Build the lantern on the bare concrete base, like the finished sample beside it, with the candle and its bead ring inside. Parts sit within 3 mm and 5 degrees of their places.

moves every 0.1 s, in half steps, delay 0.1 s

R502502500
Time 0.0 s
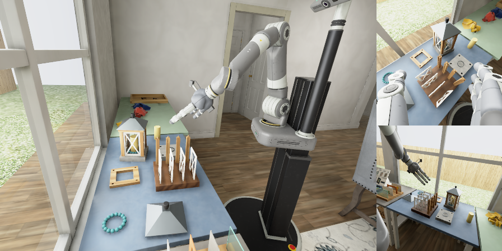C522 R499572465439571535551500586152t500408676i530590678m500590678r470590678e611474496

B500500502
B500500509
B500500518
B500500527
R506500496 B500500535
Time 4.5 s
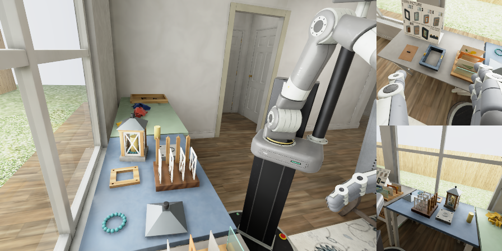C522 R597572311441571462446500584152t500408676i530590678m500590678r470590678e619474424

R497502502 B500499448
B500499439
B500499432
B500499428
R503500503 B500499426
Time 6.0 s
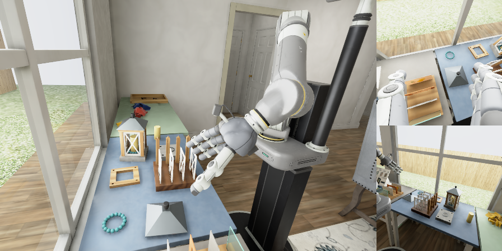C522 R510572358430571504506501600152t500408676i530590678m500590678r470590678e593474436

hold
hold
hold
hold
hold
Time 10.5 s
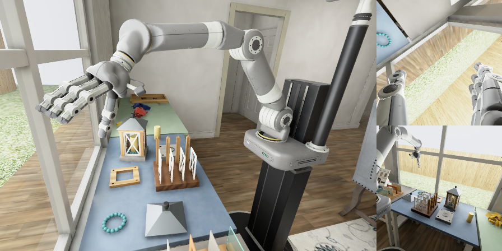C522 R435546362460578451487443419152t500408676i530590678m500590678r470590678e555491437

R494522550534482503500
R494520550530484501500e468530494
R495518548529486500500e468528498
R495514548526488501500e471526496
R498510543522488499500
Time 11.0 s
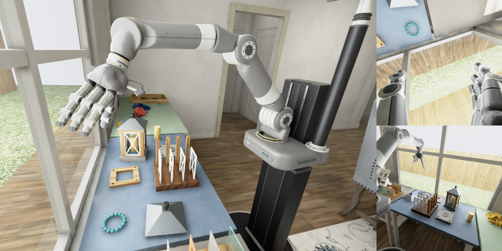C522 R432552377465589470503469405152t500408676i530590678m500590678r470590678e550495436

R499508539521490498500
R499508535518494499500
R500508529514494498500
R500504524512494499500
R501504522509496500500
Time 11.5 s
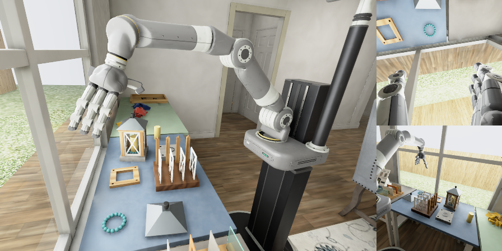C522 R431554387468593482511485402152t500408676i530590678m500590678r470590678e547498435

R501502516507498499500
R502500510504500500500
hold
R504502500502500501500
hold
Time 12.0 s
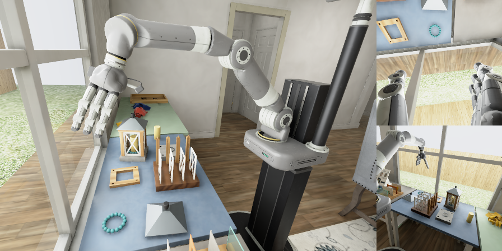C522 R431554390469594486512490401152t500408676i530590678m500590678r470590678e546499435

hold
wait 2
R505500503
R507502503
R508502502
hold
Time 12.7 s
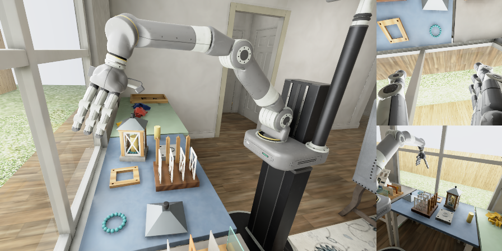C522 R431554390469594487512490401152t500408676i530590678m500590678r470590678e546499435

hold
hold
R504526502t500505500i500495500m500495500r500495500
R504556502t500512500i500488500m500488500r500488500
R502582501i500489500m500489500r500489500
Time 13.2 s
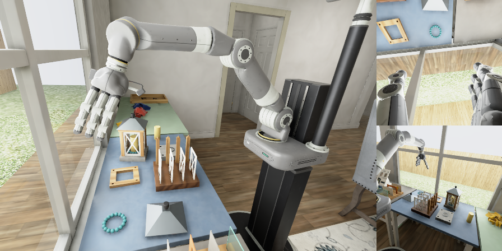C522 R432558390469594487512490401152t500410676i530587679m500587679r470587679e547498435

R502596501t500510499i500489499m500490499r500490499
R504606502t500508499i500489499m500489499r500489499
R504608502t500507500i500496500m500496500r500496500
R504606500t500506500i500495500m500495500r500495500
R504606500t500497500i500498500m500498500r500498500
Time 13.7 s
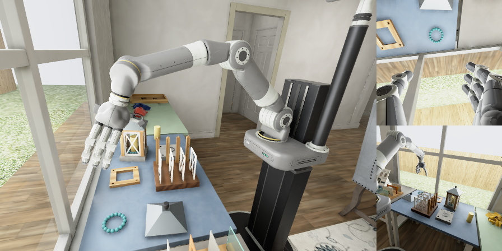C522 R431586390469594487512490401124t500425676i530572678m500572678r470572678e545500435

R504606500t500501501i500494500m500494500r500494500
R502606501t500503499i500499500m500498500r500498500
R502606501t500502500i500499500
R504606500t500508501i500497501m500497501r500497501
R504606502t500502500i500501500m500501500r500501500
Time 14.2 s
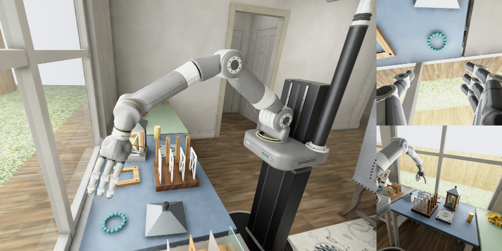C522 R431616390469594487512490401117t500427676i530568678m500568678r470568678e539508434

R502604501
R504600502497500501500
R504590502
R502568501
R503546499
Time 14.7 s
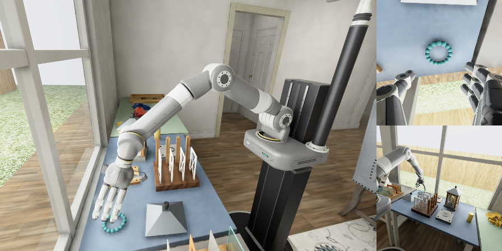C522 R431643390469594486512489401116t500429676i530568678m500568678r470568678e531521432

R504524500
hold
hold
hold
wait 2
R500500500
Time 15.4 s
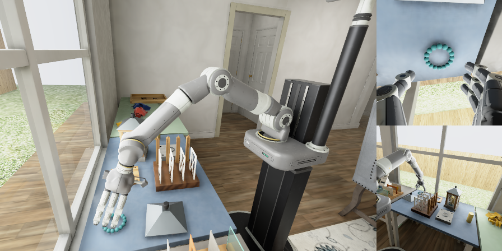C522 R432647390469594486512489401116t500429676i530568678m500568678r470568678e529524431

hold
hold
hold
R503516499
R503532497502500501500
